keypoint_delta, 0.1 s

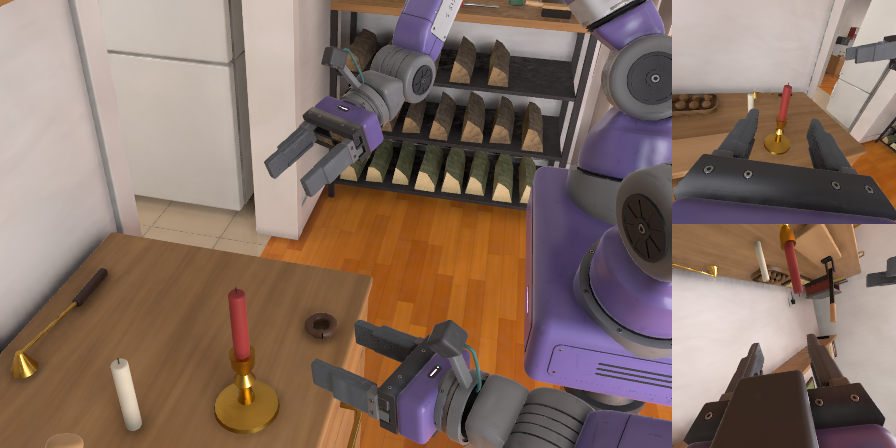R -48 431 727, -66 34 -67, 70 -6 -71, 60. L 19 512 492, -79 15 59, 60 2 80, 65. Camera 726, 1 57 82, 100 -2 0

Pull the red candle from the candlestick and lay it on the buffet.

R487511462503513503504517504 L482539531491505492498506486
